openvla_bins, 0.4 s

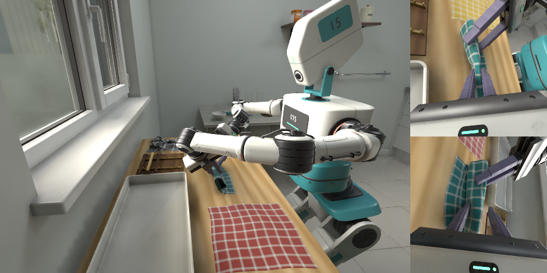R 32 107 942, -54 77 -34, -71 -64 -30, 54. L 45 139 863, 38 49 78, 86 -50 -10, 17. Base. Camera 485, -1 -94 -34

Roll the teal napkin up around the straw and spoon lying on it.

128 128 129 133 147 76 108 127 129 127 122 109 180 25 128 128 128
